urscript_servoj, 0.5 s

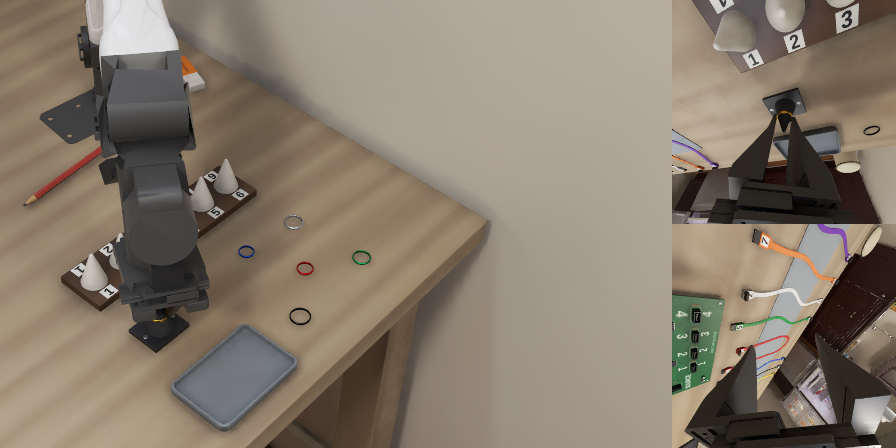R joints -15 -43 145 34 77 37, 298 -299 112, 71 3 -70, 51 67 55, 75. L joints 31 22 97 48 91 4, 384 108 36, 21 -10 -97, 44 90 0, 19. Camera 985 -317 897, -47 53 -71, 69 72 8
servoj([-0.2639, -0.7539, 2.5382, 0.5864, 1.3498, 0.6543]) # right
rq_move(0) # right
servoj([0.5345, 0.3890, 1.6850, 0.8384, 1.5914, 0.0761]) # left
rq_move(190) # left

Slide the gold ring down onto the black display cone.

servoj([0.5346, 0.4025, 1.6850, 0.8384, 1.5914, 0.0761]) # left
rq_move(126) # left
